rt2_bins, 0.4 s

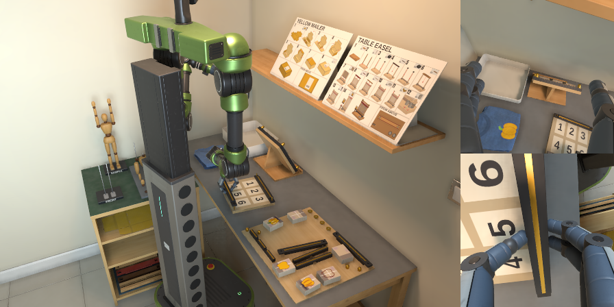R 253 59 64, -5 3 -100, -91 41 5, 20, tips 0 -19 144, 12 18 147, -12 18 147. L 474 324 580, 81 -18 -55, -14 -98 11, 126, tips 0 75 145, 12 -74 147, -12 -74 147. Base. Camera -790 -1274 1268, 54 67 -50, 77 -64 -3

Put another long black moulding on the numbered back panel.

0 128 128 113 128 128 128 246 128 128 128 128 128 128 128 126 127 128 128 128 128 128 128 0 128 128 128 128 128 128 128 128 128 128 128 128
